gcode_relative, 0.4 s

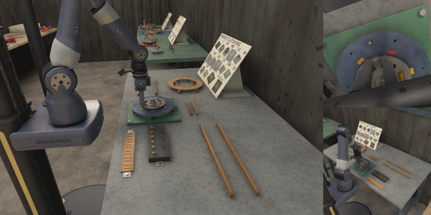R 356 122 59, 1 0 -100, 1 100 0, 21. Base. Camera 386 -814 498, 6 89 -46, 100 -8 -3

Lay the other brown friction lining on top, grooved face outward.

G91 G1 X11.2 Y8.8 Z24.0
